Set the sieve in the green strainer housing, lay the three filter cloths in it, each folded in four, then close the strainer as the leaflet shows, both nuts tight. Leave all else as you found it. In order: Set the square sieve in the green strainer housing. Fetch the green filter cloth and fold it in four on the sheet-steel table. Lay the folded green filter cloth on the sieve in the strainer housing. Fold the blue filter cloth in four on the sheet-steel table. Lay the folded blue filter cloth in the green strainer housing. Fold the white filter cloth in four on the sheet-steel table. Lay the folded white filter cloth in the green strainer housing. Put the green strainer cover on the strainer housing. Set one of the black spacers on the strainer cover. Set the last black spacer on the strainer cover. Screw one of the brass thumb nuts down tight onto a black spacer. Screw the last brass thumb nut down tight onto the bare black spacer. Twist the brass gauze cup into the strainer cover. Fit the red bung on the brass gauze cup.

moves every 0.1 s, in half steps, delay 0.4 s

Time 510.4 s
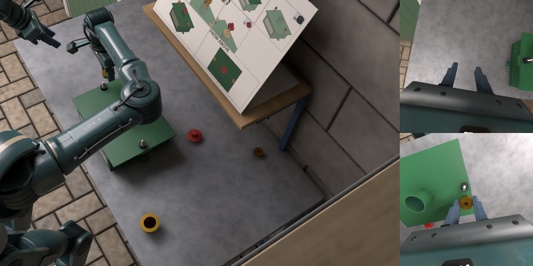C558 R447759461500600500448500585029e480697394 L400758495546585526550500413040e303691472

R491504495
R491504495
R491504493
R493506493
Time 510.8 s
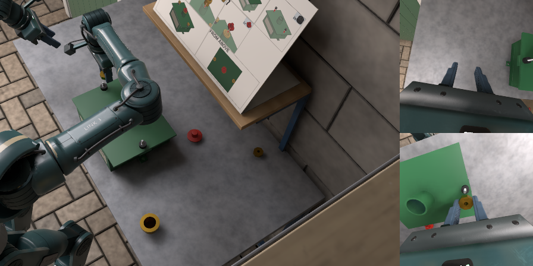C558 R445759460500600500448500585029e480697394 L400758495546585526550500413040e303691472

R493508495
R496506499
R498506500
R500506500
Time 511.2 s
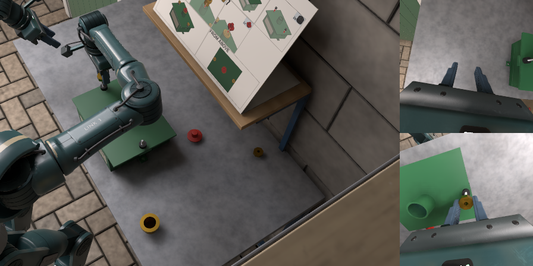C558 R443760459500600500448500585029e480698394 L400758495546585526550500413040e303691472

R500506500
R500506500
R500508500
R500506500
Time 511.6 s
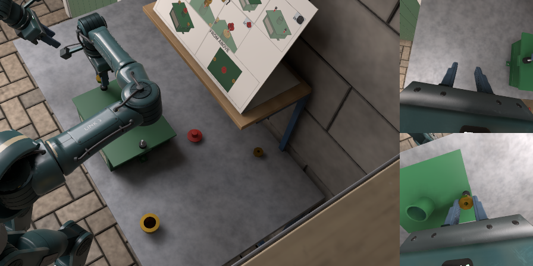C558 R442761458500600500448500585029e480698394 L400758495546585526550500413040e303691472

R500504500
R500504500
R500504500
R500506500
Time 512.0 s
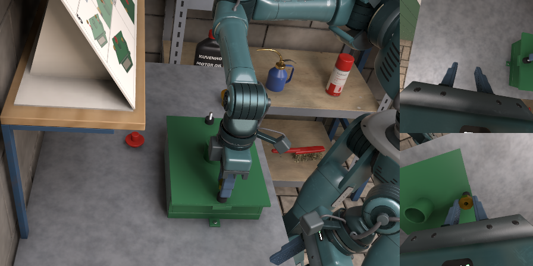C541 R533675412500600500505500400029e531612487 L553671360447585499497500600040e649603333

R500500500
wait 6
R500502500
R500504500
hold
R500506500500504500500
R500506500500520500500
R500506500502540499500
R501506502502562499500
